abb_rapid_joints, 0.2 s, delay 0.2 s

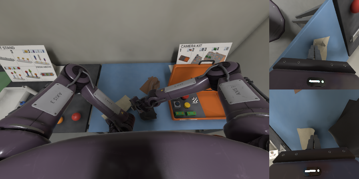R joints 74 26 -126 104 -18 -37 17, 416 -6 29, 39 33 -86, -66 -55 -51, 2. L joints 74 0 -138 110 -84 -43 167, 292 146 29, 40 33 -85, 66 54 52, 2. Torso joints 879. Base. Head -3 58. Camera 124 -6 725, 52 -2 -85, -5 -100 0
T_ROB_R: MoveAbsJ [74.2,26.2,-126.1,103.6,-18.0,-37.0,16.8], vmax, fine, tool0;
T_ROB_R: g_MoveTo 1.9;
T_ROB_L: MoveAbsJ [74.3,0.1,-137.8,110.4,-84.2,-43.2,167.2], vmax, fine, tool0;
T_ROB_L: g_MoveTo 2.0;
Set_torso [879.0];
Set_base [0.0,0.0,0.0];
Set_head [-2.8,58.4];

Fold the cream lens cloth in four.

T_ROB_R: MoveAbsJ [74.1,26.6,-126.1,103.9,-17.7,-37.2,16.5], vmax, fine, tool0;
T_ROB_R: g_MoveTo 0.0;
T_ROB_L: MoveAbsJ [74.5,-0.6,-138.0,110.4,-84.0,-42.6,167.6], vmax, fine, tool0;
T_ROB_L: g_MoveTo 0.0;
Set_head [-2.8,58.3];
